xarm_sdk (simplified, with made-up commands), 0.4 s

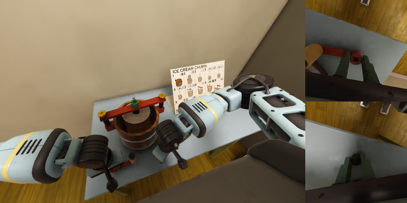R 339 -124 31, 1 -1 -100, -50 87 -1, 22. L 350 104 37, 1 1 -100, -11 99 1, 27. Base. Head -18 45. Camera 201 -24 547, 67 -21 -71, -30 -95 0
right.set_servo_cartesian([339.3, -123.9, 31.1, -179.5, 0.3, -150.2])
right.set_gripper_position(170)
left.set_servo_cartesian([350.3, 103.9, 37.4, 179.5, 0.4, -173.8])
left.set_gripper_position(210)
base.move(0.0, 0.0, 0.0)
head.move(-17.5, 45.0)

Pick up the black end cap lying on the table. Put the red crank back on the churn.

right.set_servo_cartesian([345.6, -166.6, 115.8, -179.8, 0.1, -157.3])
right.set_gripper_position(1)
left.set_servo_cartesian([359.0, 94.7, 136.1, 179.6, 0.3, -173.8])
left.set_gripper_position(1)
base.move(0.1, 0.1, 0.0)
